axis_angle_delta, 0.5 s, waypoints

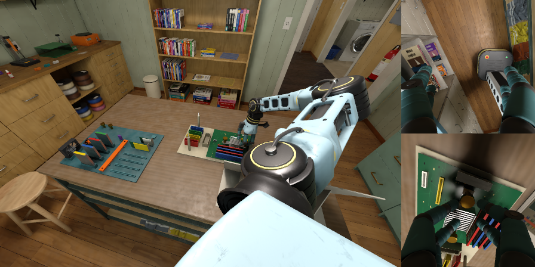R 230 -644 77, 9 7 -99, -64 77 -1, 28, tips 18 -22 131, 19 22 131, -19 22 131, -19 -22 131. L 300 357 231, 0 0 -100, 0 -100 0, 112, tips 19 66 131, 19 -66 131, -19 -66 131, -19 66 131. Base. Head -55 44. Camera 98 -68 660, 41 -59 -70, -82 -57 0

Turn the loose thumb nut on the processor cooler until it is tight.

right position: -0.9 0.7 0.0; rotation: -0.04 0.03 1.00 39.1; gripper: 1.5; thumb: 0.0 0.7 0.0; index: 0.0 -0.7 0.0; middle: 0.0 -0.7 0.0; ring: 0.0 0.7 0.0
left position: 0.0 0.0 0.0; rotation: -0.09 1.00 -0.03 0.2
base: 0.0 0.0 0.0
